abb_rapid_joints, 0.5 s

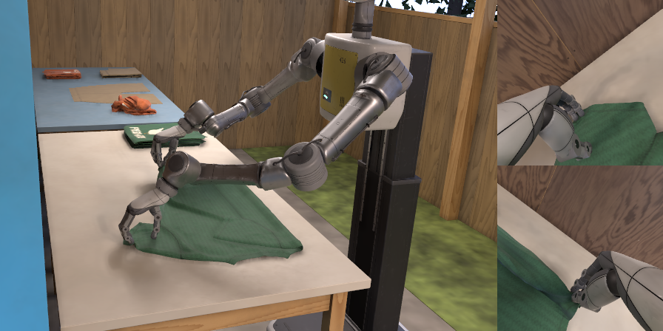R joints 18 51 -40 110 10 -57 58, 637 -316 73, 20 0 -98, 98 0 20, 0, tips 17 43 134, 25 54 136, 5 53 136, -11 51 132. L joints 49 28 -59 69 24 -56 59, 790 157 23, 2 0 -100, -100 -1 -2, 50, tips 13 -17 134, 25 -84 136, 6 -84 136, -11 -84 131. Torso joints 787. Base. Camera 1047 1655 749, -34 -89 -32, -94 34 5
T_ROB_R: MoveAbsJ [18.2,51.0,-40.0,110.5,10.3,-57.2,58.4], vmax, fine, tool0;
T_ROB_R: g_MoveTo 0.0;
T_ROB_R: Set_thumb [17.3,42.9,134.2];
T_ROB_R: Set_index [25.4,54.4,135.8];
T_ROB_R: Set_middle [4.8,53.3,136.0];
T_ROB_R: Set_ring [-11.1,51.2,131.7];
T_ROB_L: MoveAbsJ [48.8,27.5,-58.5,68.9,24.2,-55.7,58.7], vmax, fine, tool0;
T_ROB_L: g_MoveTo 50.2;
T_ROB_L: Set_thumb [13.2,-17.5,133.9];
T_ROB_L: Set_index [24.7,-83.7,135.7];
T_ROB_L: Set_middle [6.4,-84.2,135.5];
T_ROB_L: Set_ring [-11.2,-84.4,131.3];
Set_torso [787.5];
Set_base [0.0,0.0,0.0];

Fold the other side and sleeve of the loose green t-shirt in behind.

T_ROB_R: Set_thumb [22.6,81.1,113.8];
T_ROB_R: Set_index [19.0,31.1,123.7];
T_ROB_R: Set_middle [5.5,39.7,128.2];
T_ROB_R: Set_ring [-11.1,51.7,131.7];
T_ROB_L: MoveAbsJ [48.5,27.1,-58.6,68.0,23.8,-54.9,58.7], vmax, fine, tool0;
T_ROB_L: Set_thumb [12.8,-16.9,133.6];
T_ROB_L: Set_index [25.0,-84.1,135.7];
T_ROB_L: Set_middle [6.7,-84.5,135.1];
Set_base [0.1,0.0,0.0];
